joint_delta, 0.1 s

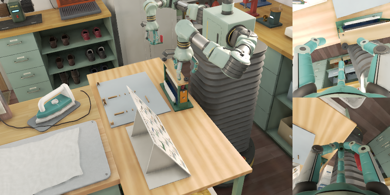R joints 101 81 -89 125 -114 112 8, 347 -369 1049, 1 14 -99, -100 0 -1, 14, tips 0 -15 146, 13 8 146, -13 7 146. L joints 104 51 -76 117 -114 128 -49, 399 222 1147, -1 -10 -100, 27 -96 9, 89, tips 0 53 147, 45 -26 147, -45 -26 147. Torso joints 400. Base. Camera 894 1306 1875, -21 -78 -59, -94 32 -9

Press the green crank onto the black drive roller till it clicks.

R468511515496593400443486t500511495i484492491m516491491 L460531536499513478599499t500500500i500500500m500500500 B500500500
